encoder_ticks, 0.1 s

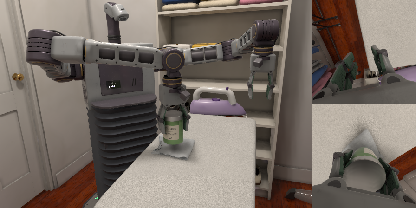R joints 109 13 -103 90 -72 81 -97, 523 65 970, 0 0 -100, -17 -99 0, 70. L joints 101 68 -86 95 95 -104 -12, 558 420 1048, -1 0 -100, -65 -76 0, 50. Torso joints 273. Camera 1228 -286 1283, -89 36 -28, 39 92 -4
3285,2201,870,3072,1233,2974,941,70,3201,2823,1071,3134,3135,861,1911,50,273

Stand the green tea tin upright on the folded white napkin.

3270,2199,860,3077,1218,2956,947,62,3201,2823,1071,3135,3135,861,1911,50,273
